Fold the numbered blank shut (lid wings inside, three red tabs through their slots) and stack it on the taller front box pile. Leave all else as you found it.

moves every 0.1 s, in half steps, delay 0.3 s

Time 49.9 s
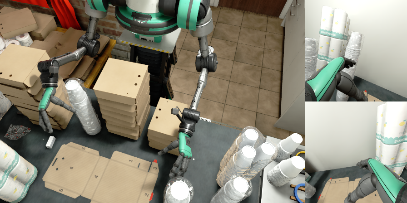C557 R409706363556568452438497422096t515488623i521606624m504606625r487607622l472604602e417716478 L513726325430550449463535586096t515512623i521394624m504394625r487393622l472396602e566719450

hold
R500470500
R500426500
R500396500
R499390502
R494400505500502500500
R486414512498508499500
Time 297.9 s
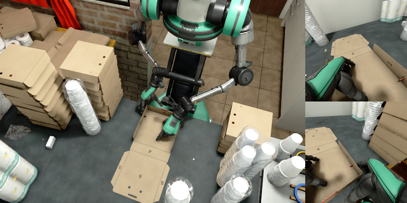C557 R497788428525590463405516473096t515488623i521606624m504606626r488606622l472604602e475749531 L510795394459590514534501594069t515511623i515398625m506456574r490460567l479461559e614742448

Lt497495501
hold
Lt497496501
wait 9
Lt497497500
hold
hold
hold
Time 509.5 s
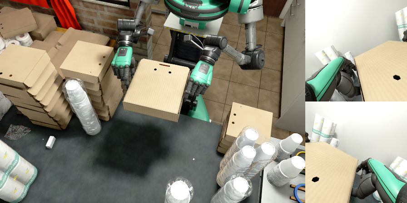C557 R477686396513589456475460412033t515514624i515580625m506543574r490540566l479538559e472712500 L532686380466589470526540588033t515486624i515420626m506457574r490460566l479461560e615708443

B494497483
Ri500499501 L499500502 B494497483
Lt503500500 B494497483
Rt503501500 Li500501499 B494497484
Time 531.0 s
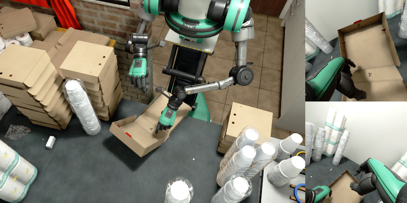C557 R492713406517590461479464409012t515528625i516565626m506544574r490540566l479539559e472741503 L505782394475597506535503594056t515502625i515405625m506456574r490459566l479461559e606734440

L462516457499502502500
L469520465
L475524469496500502500
L480528473
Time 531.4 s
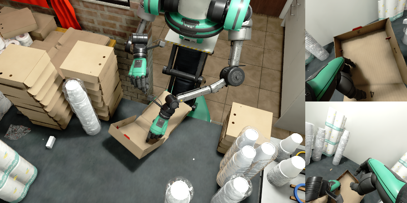C557 R492713406517590461479464409012t515528625i516565626m506544574r490540566l479539559e472741503 L495784383473596506537504593056t515501625i515405625m506456574r490459566l479461559e593729437

L483528475497502500500
L485528479
L489524482499502502500
L496516489
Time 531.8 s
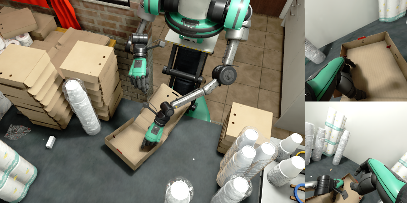C557 R492713406517590461479464409012t515528625i516565626m506544574r490540566l479539559e472741503 L489789376473596505538506592056t515501625i515405625m506456574r490459566l479461559e584727438

hold
hold
L506490492498504499500
L512478484498508496500
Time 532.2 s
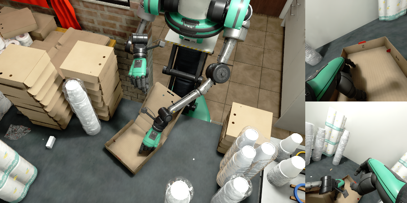C557 R492713406517590461479464409012t515528625i516565626m506544574r490540566l479539559e472741503 L487793373472596505539506592057t515502625i515405625m506456574r490459566l479461559e579725438

L518474479498506496500
L525480479497504498500
L530488480498504499500
L537494480
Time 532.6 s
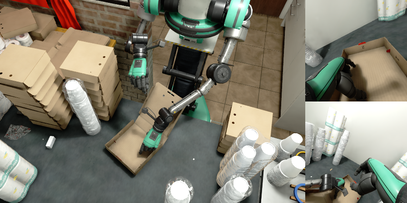C557 R492713406517590461479464409012t515528625i516565626m506544574r490540566l479539559e472741503 L489790371474597505542507590056t515502625i515405625m506456574r490459566l479461559e581724436

L540498482
L543500485
L545500486
L547500490e544500490
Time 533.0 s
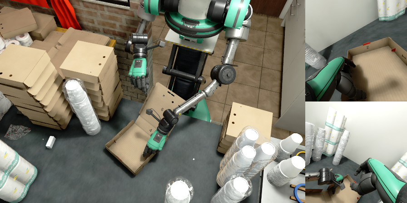C557 R492713406517590461479464409012t515528625i516565626m506544574r490540566l479539559e472741503 L496788367475597505544507590056t515502625i515405625m506456574r490459566l479461559e588725434

L549500491e546500492
L547500490e544502495
L547500490
L547498490
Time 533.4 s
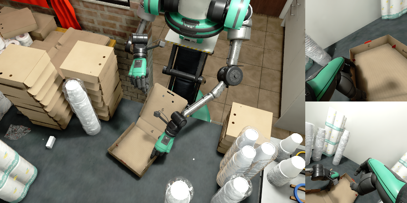C557 R492713406517590461479464409012t515528625i516565626m506544574r490540566l479539559e472741503 L506788364475597505544507590056t515502625i515405625m506456574r490459566l479461559e597725433

L549498491
L549500491
L548500493
L543500492
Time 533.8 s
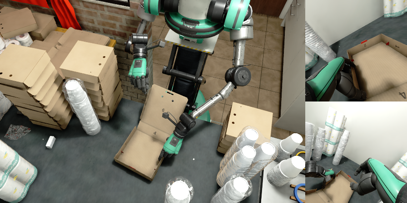C557 R492713406517590461479464409012t515528625i516565626m506544574r490540566l479539559e472741503 L516788362475597505544507590056t515502625i515405625m506456574r490459566l479461559e606726433

L526500495
L510500497
hold
hold
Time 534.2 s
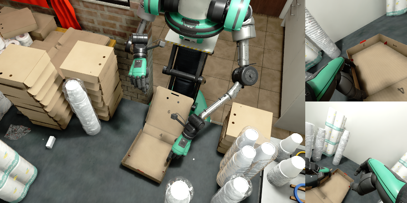C557 R492713406517590461479464409012t515528625i516565626m506544574r490540566l479539559e472741503 L525788361475597505544507590056t515502625i515405625m506456574r490459566l479461559e612725433

R499536529492490501500t500499500i500502500 L498484499498498499500t500499500i500503500
R497574558486480502500 L497468498t500493501i500509501m500500499r500500499l500500499
R497590575483476503500t500497500i499503500 L497460500497498500500t500499500i500502500m500501500r500500501l500500501
R498586573482474501500t500498500i499501500 L500462500493500502500t500492501i500508501m500500499r500500499l500500499
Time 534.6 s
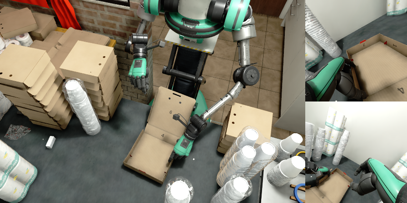C557 R492713406517590460480464409012t515528625i516566626m506544574r490540566l479539559e472743507 L526788360475597505544507590056t515502625i515405625m506456574r490459566l479461559e613725433

R502586571482474501500t500496500i499504500 L507464498490500503500t500502499i500500499m500500501r500500501l500500501
R506586569483476503500t500499500i500501500 L515464493490502503500t500499499i500502499
R513584569486476505500t500495500i500505500 L521462495489502504500t500500499i500500499e536488499
R519582569488474506500t500499500i500501500 L525460493488502506500t500496500i500503500
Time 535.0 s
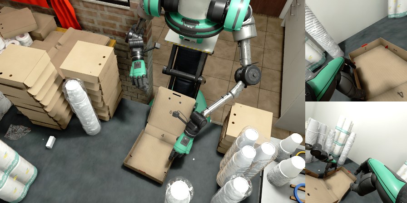C557 R492732421524585452496452412015t515525625i515568626m506544574r490540566l479539559e470746541 L525780360475597501543510590047t515496625i515412626m506457574r490459565l479461559e616724433

R528580570490474510500t500494500i500506500 L528456493487502508500t500495500
R536576569492474514500t500499500i500501500e447426555 L530452493484500511500i500506500m500500499l500500499
R544568562494472515500t500494500i500506500e441430526 L535448493483500513500t501484499i501517499m500500497r500500498l500500498
R549562551495474514500t500499500i500501500e437440501 L538448493484502511500t500497500i500505500m500500499r500501500l501500500
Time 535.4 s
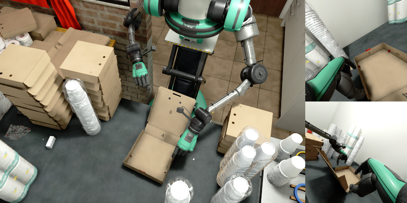C557 R495749435529581449514444419020t515522625i515572626m506544574r490540566l479539559e463733563 L530772358471596493544519588045t515495624i515414625m506456575r490459566l479461560e624722433

R553548532494480508500t500494500i500505500e457470484 L537446490484502511500t500497500m500500501l500500501
R560534509493484502500e489506477 L533450489486502512500r500500501l500500501
R569516487491492496500e527544477 L522468494
R577500467491498488500e554568478 L508488499498500503500
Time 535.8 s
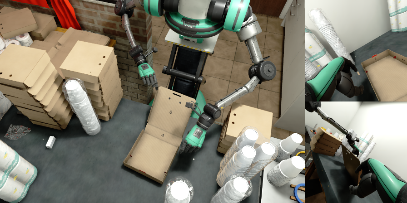C557 R504764448530581450534442426027t515518625i515576626m506544574r490540566l479539559e452722566 L537760357464592482542533584030t516486624i516424625m506456573r490460566l479461559e634720436

R569486454491500486500e569574474
R558476448492500487500
R544468450494504491500
R528464451497506498500
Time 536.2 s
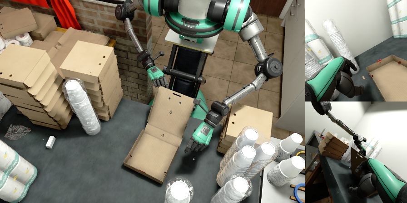C557 R519766444536577447534436431032t515514625i515579626m506544574r490540566l479539559e462734561 L540755356460589478541539582033t515487624i515421625m506456574r490460566l478461560e638719437

R509460454500506500500
R493458455
R483456455
R477458453500502500500
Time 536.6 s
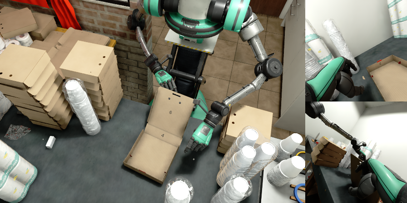C557 R528759433538573443529432433032t515514625i515579626m506544574r490540566l479539559e478745555 L540755355460589478541539582033t515487624i515421625m506456574r490460566l478461560e638718437

R477458451500504497500
R476460448502506494500
R475464447505508494500
R473468445506510495500e528514441
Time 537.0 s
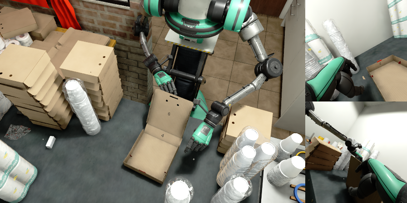C557 R524751423537573443528432432032t515514625i515579626m506544574r490540566l479539559e481749545 L540755355460589478541539582033t515487624i515421625m506456574r490460566l478461560e638718437

R473472443506514495500e532512439
R476476445508514496500e515504442
R485484467e500500463
Re498498489
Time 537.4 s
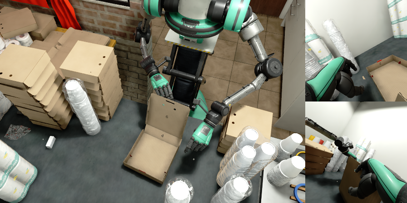C557 R519743411537573443521434428032t515514625i515579626m506544574r490540566l479539559e485752533 L540755355460589478541539582033t515487624i515421625m506456574r490460566l478461560e638719437

R499500502
hold
R500500500
hold
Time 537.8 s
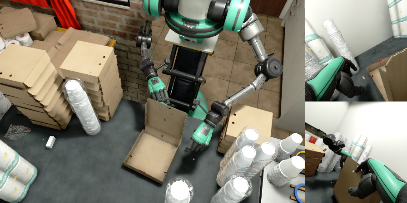C557 R516741405536575444517436425032t515514625i515579626m506544574r490540566l479539559e485751528 L540755355460589478541539582033t515487624i515421625m506456574r490460566l478461560e638718437

hold
B502500500
B503500500
B505500500
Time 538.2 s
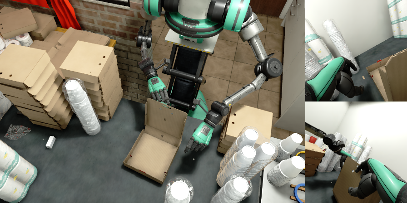C557 R516741405535575444517436425032t515514625i515579626m506544574r490540566l479539559e485751528 L540755355460589478541539582033t515487624i515421625m506456574r490460566l478461560e638718437

B506500499
B508499499
B509499499
B510500500
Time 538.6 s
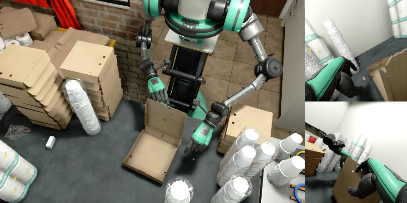C557 R516741404535574443517435425032t515514625i515579626m506544574r490540566l479539559e485751526 L540755354460589478541539582033t515487624i515421625m506456574r490460566l478461560e637718436

B510500500
B510500500
B510499499
B510499499
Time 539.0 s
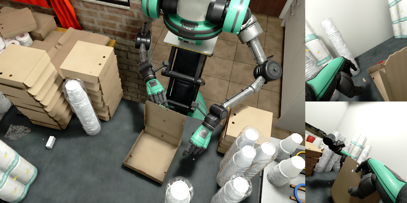C557 R514741401535574443516435425032t515514625i515579626m506544574r490540566l479539559e483751523 L538755351460589478541539582033t515487624i515421625m506456574r490460566l478461560e635718432

B510499499
B509500499
B508500500
B506500500
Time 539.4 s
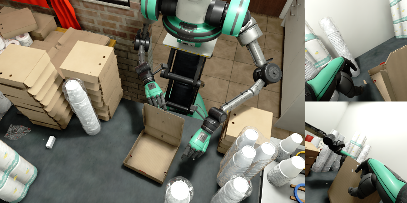C557 R512741397535575443516436425032t515514625i515579626m506544574r490540566l479539559e481751519 L535755347460589478541539582033t515487624i515421625m506456574r490460566l478461560e633718428

B505500500
hold
hold
B502500500
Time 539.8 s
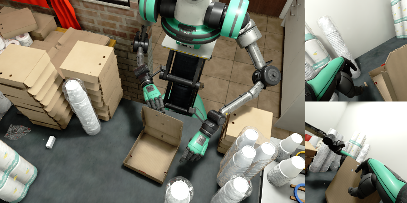C557 R510741394535575443516436425032t515514625i515579626m506544574r490540566l479539559e480751517 L534755344460589478541539582033t515487624i515421625m506456574r490460566l478461560e632718425

B505500499
B507500499
B506499500
B504499500
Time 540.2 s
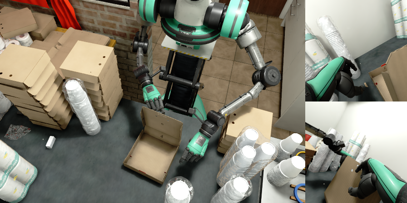C557 R510741394535574443516435425032t515514625i515579626m506544574r490540566l479539559e480751516 L534755343459589478541540582033t515487624i515421625m506456574r490460566l478461560e631718424

hold
hold
hold
hold
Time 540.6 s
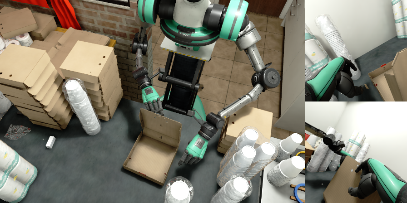C557 R508741391535575443516436425032t515514625i515579626m506544574r490540566l479539559e479751514 L532755341460589478541539582033t515487624i515421625m506456574r490460566l478461560e630718422

hold
hold
hold
hold
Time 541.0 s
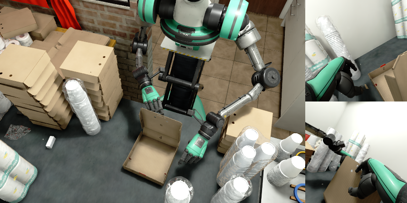C557 R509741391535575443516436425032t515514625i515579626m506544574r490540566l479539559e479751514 L533755341459589478541539582033t515487624i515421625m506456574r490460566l478461560e630718422

R499500492503510510500e510502493
R494502481506522519500e522504484
R491504471507528518500e529504474
R490506466510528510500e532502467
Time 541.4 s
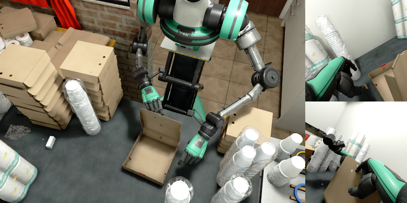C557 R509741391534575443516436425033t515514625i515579626m506544574r490540566l479539559e480752514 L532755341459589478541539582033t515487624i515421625m506456574r490460566l478461560e630718422

R488510459513528502500e532500457
R484510454514530495500e528496451
R484516448514528491500e512492449
R483520445512526491500e495486446
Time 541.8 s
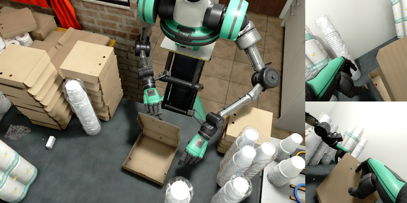C557 R506742385515581444507442419033t515514625i515579626m506544574r490540566l479539559e486752506 L532755341459589478541539582033t515487624i515421625m506456574r490460566l478461560e630718422

R481526444509524492500e484484448
R481530444509522492500e481482449
R480534446509520492500e478478452
R481538449508518493500e476476452
